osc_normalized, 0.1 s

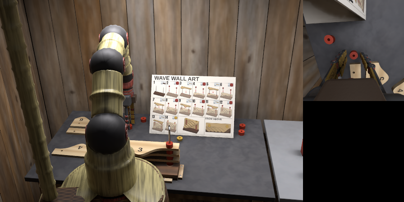R 735 -12 33, 0 0 -100, -98 19 0, 49. Camera -888 -145 1015, 88 1 -47, -2 -100 -4

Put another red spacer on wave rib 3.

[0.000, 0.001, -0.022, 0.000, 0.000, 0.000, 0.76]
